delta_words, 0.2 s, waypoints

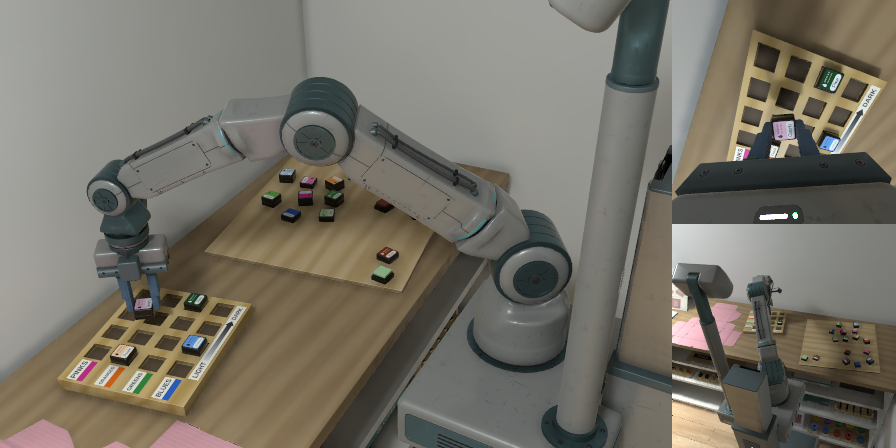R -367 794 1022, 0 100 0, 100 0 9, 32. Base. Camera 877, -3 54 84, 100 5 0

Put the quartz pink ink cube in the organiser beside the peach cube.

R left 70 down 16 near 50 cw 22 close 12 B500500500
